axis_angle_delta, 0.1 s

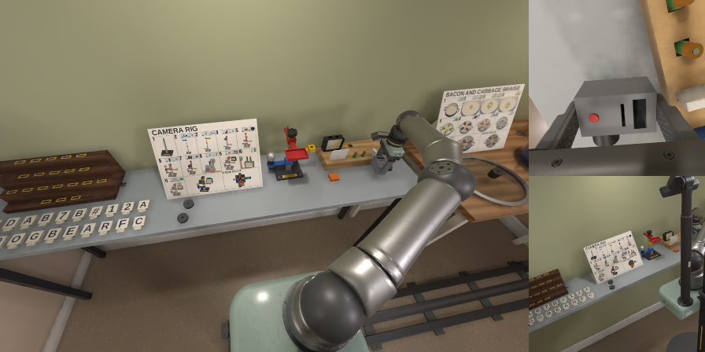R 530 -493 75, 0 0 -100, 97 -24 0, 75. Base. Camera 9 137 720, 64 -11 -76, -17 -99 0

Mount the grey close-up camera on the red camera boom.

position: 0.1 2.8 4.5; rotation: 0.00 0.00 -1.00 8.5; gripper: 6.5
